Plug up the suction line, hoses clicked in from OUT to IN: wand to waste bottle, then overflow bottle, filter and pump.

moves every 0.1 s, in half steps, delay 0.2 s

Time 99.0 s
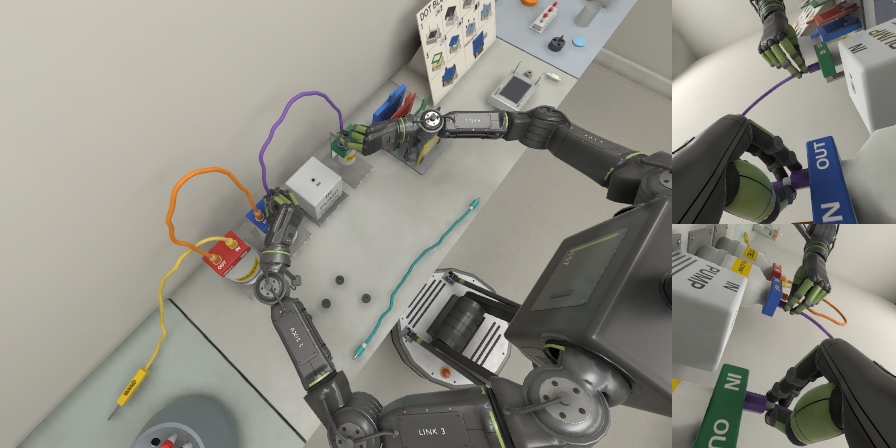C570 R503667374411518542455473415004t516532625i525549625m507553627r490543556l478542551e633663373 L461660326446517582422527443004t510465623i527446626m507446626r490457556l478458551e509654210

Rm496476486 L504494498
L504496498
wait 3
Rt504544479m496477486 L504494498t509463482
Rt502532487i496490495m497487491r500499502l500499501 L504490498t508474489i494512494m499511493r500501502l500500501
Rt500510496i500508500m499504496r500499504l501498506 L505488497t506494498i497498498m499496498r500502507l501502505
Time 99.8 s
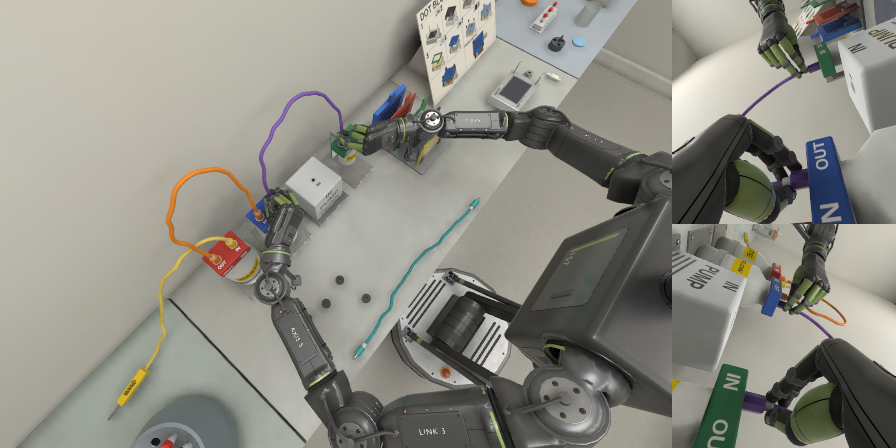C570 R504667374411518542455473415004t516532625i525549625m508553627r490543556l478542551e633664373 L461660326446517582422527443004t510465623i527446626m507446626r490457556l478458551e509654210

Rt500496499i499517501m501514498r500498508l501498507 Lt505508501i498487500m499487500r500502506
Rt501493499i500517500m503515498l500499506 Lt505510501i499487499m498487500l501502506
Rt499491500i499515500m503512500r500500504l500500504 L507496498t502511501i499489500m499489500r500500502l500501504
Rt499495500i499506499m501504500r500500502 L503504500t500505501i500496500m500496500r500500502
Rt500499500i499502500r500500502 Lt500501500r500500502l500500502
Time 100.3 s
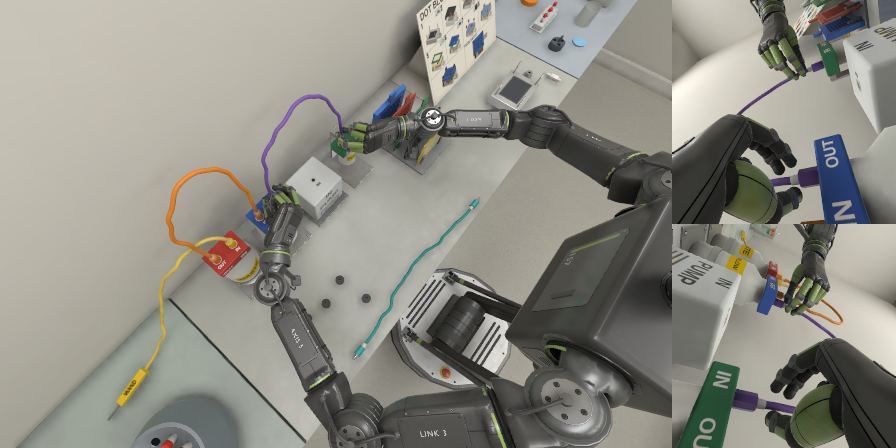C570 R504665374411517542455473415026t515527624i524566625m506568625r490541564l478539559e633663373 L461658325446517582422527443027t516474624i524432625m506432625r490460563l479461558e509654210

Ri500499500m499498500 Lt499499500m500501500r500500502
R504500498 Li500501500m500501500r500500502
hold
hold
R506498499 L505496497
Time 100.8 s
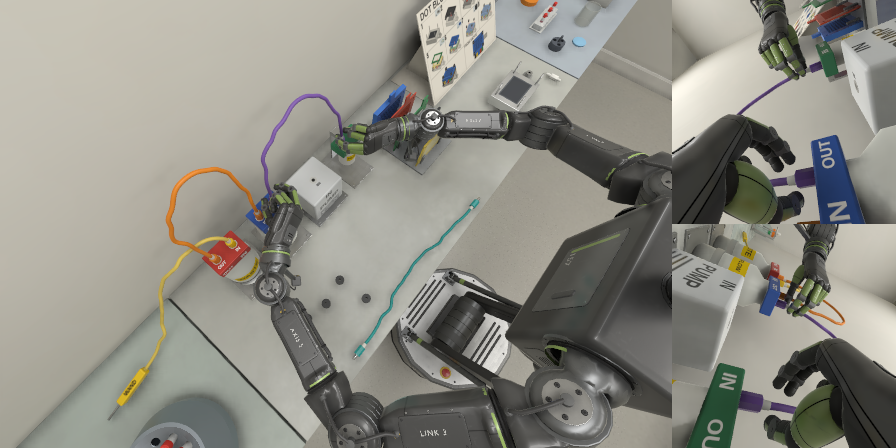C570 R504666374411517542455473415027t515525624i524568625m506568625r490541566l479539560e633663373 L461659325446517582422527443028t515475624i524432625m506432625r490460566l478461560e509654210

R506496499 L505496497
R510496497 L508496493
R519492492 L512492484499502502500
R533492488500498497500 L517490475496504502500
R549492483503492490500 L522490469489508504500
